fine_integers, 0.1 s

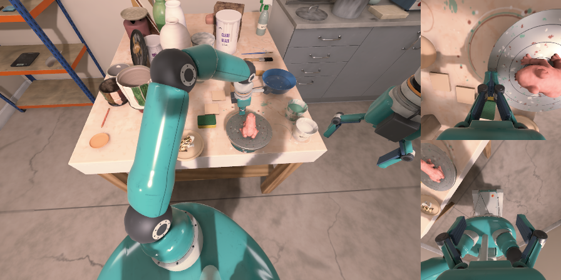R 448 -61 356, 0 0 -100, 0 -100 0, 96. L 595 284 95, 21 1 -98, -68 -72 -15, 0. Camera 112 46 668, 40 36 -84, 66 -75 0
44809,-6111,35606,-31413,-12,30,9600,59484,28439,9539,-28218,11408,-2950,0

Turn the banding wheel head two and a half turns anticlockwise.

44819,-6125,35603,-31414,-11,10,9600,54683,29081,9208,-28352,11455,-2716,0
